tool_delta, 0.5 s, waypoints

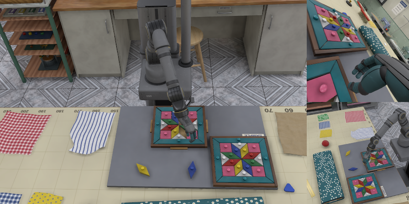R 85 1195 955, 0 100 1, 41 1 -91, 18, tips 12 24 105, 20 55 105, 6 55 105. Base. Camera 1270, -5 71 70, 100 7 0

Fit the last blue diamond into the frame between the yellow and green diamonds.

R448612506498499541501t500500500i500500500m500500500 B500500500
